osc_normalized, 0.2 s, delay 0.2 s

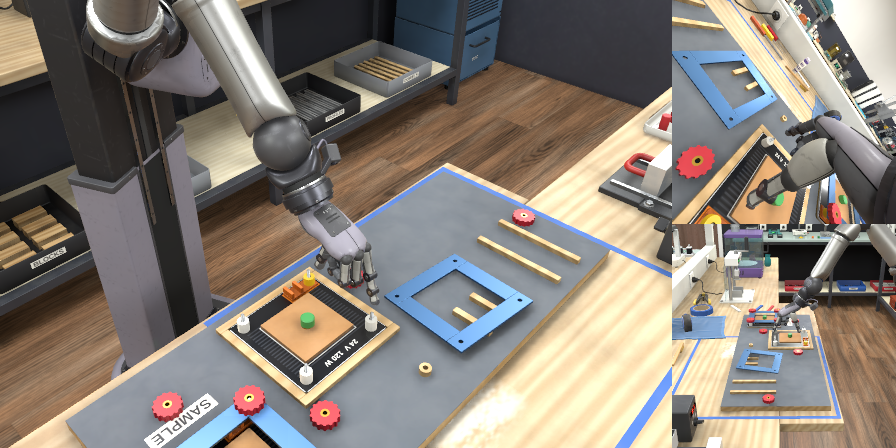R 488 -338 86, 1 0 -100, 92 -40 1, 60, tips 13 -10 103, 13 88 104, 6 36 62, -8 34 55. Camera 690 -921 660, -28 74 -61, 94 35 0

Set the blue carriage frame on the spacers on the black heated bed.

[0.083, 0.098, 0.001, 0.002, 0.001, -0.014, 0.02, -0.002, 0.056, -0.032, 0.000, -0.048, -0.036, 0.000, 0.000, 0.000, 0.000, 0.000, 0.000]
